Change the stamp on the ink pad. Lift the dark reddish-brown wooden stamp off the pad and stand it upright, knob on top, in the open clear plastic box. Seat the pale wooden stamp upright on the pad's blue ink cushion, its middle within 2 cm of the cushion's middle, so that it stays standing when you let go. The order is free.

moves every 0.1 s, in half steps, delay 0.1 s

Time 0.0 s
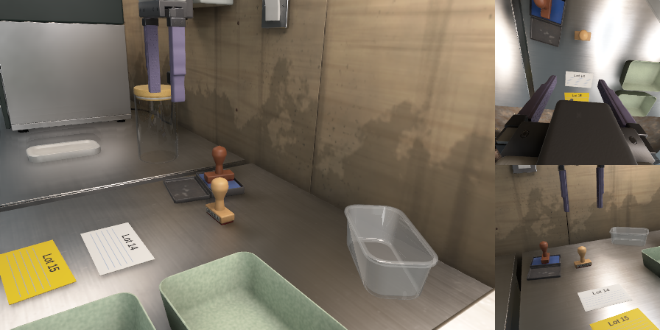C520 R470526391500600500555500416080e427469332

hold
R503504511501502498500
R506510529504504495500
R511520553505506489500
R517530578507510483487
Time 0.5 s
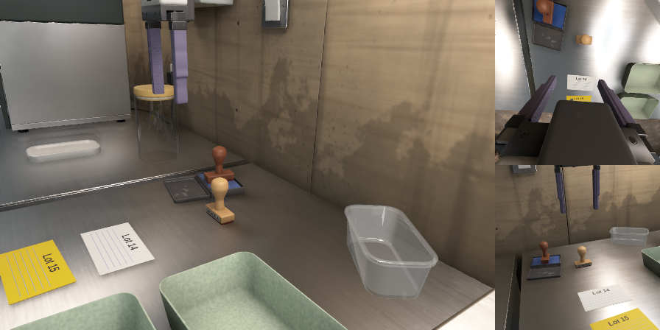C520 R471528395503600502553500415080e427470334

R521540592511514478500
R522544596513516477491
R522550596514516475500
R523556592512516474500
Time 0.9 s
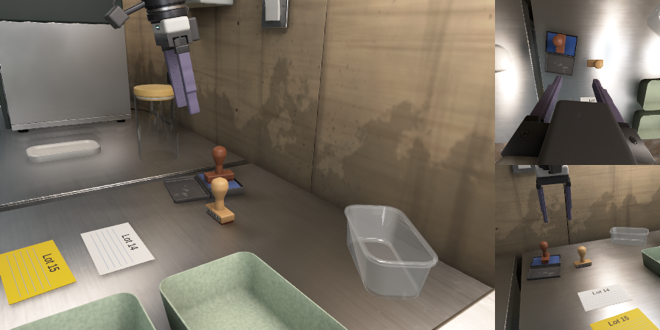C520 R475537416520598508543499410058e428476345

R524558582511514476500
R526558568511512478500
R524550547509508484500
R517538526507506492500
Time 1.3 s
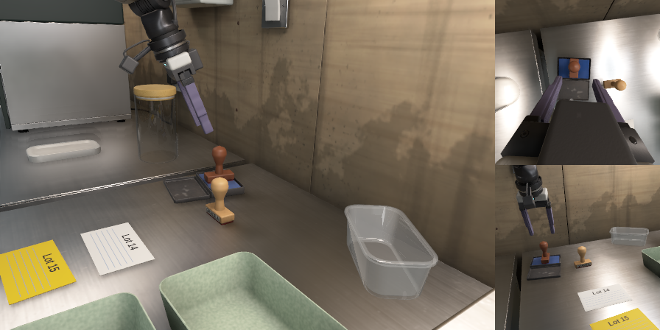C520 R480550432537592512534499406058e428486357

R512520510504504495500
hold
R500502500
hold
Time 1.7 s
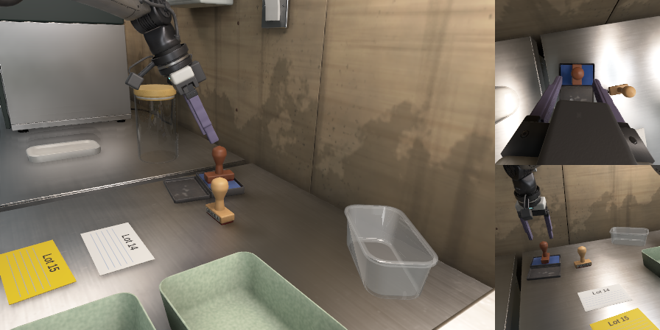C520 R482553434540591513531500405058e428489360

hold
R504506501
R510516503
R515528505
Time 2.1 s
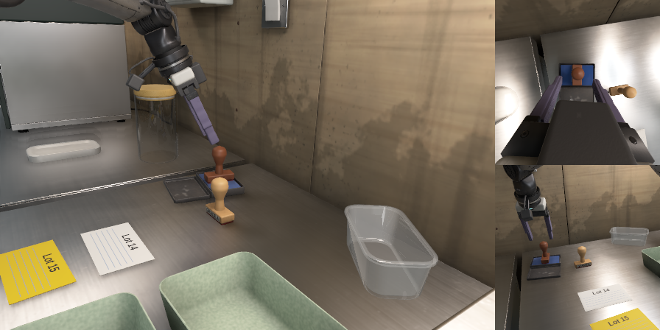C520 R483555435540591513531500405058e429489360

R519538506
R519540506
R515534506
R512526503
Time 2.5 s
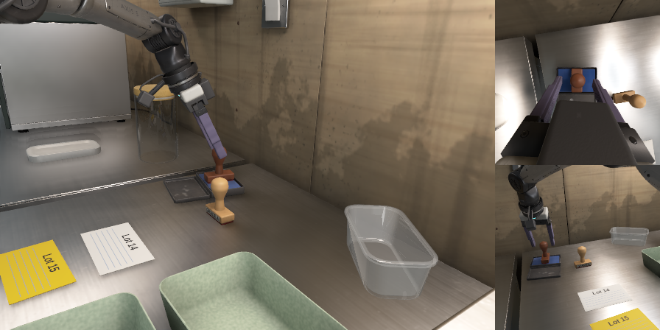C520 R487562436540591513531500405058e431493362

R508518502
R504510501
hold
hold
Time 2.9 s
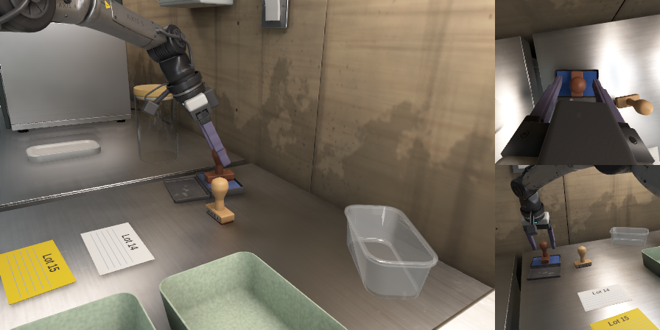C520 R488566436540591513531500405058e433495363

R500500500500500500460
R500500500500500500460
R500500500500500500460
R500498500500500500460
R500498500500500500469
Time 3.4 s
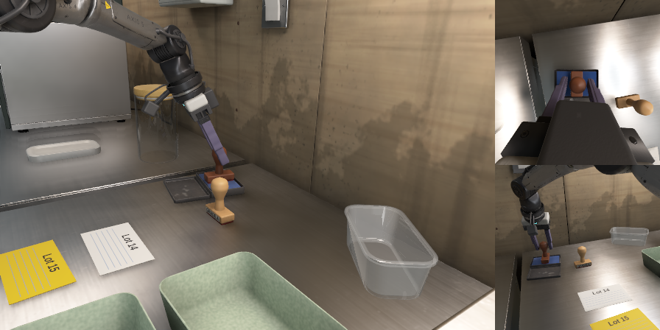C520 R488566436540591513531500405031e433495363

hold
hold
hold
R502484499500498500500
R509468492500496500500
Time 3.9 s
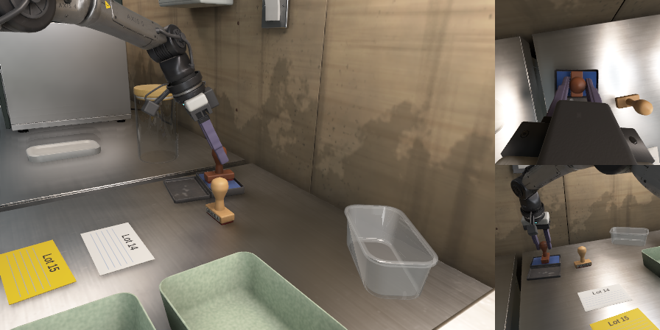C520 R488566436540591513532500405030e433495363

R526458470500490500500
R546458449500482500500
R559462436500474500500
R565468428500472500500
